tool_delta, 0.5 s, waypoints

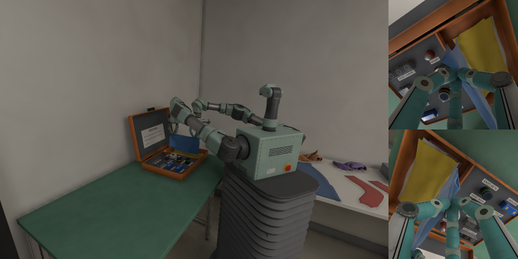R 20 419 1235, -6 100 3, -40 0 -92, 0, tips 0 -14 145, 6 1 147, -4 1 147. L -145 424 1308, -9 99 4, 41 0 91, 2, tips 0 16 144, 4 1 147, -6 1 147. Base. Camera 622, 1 28 96, 100 -4 0

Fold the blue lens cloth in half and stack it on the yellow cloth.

R500503511500500499510t500511495i478490485m520490486 L500493511500501499513t500490495i479509484m522508485 B500500500
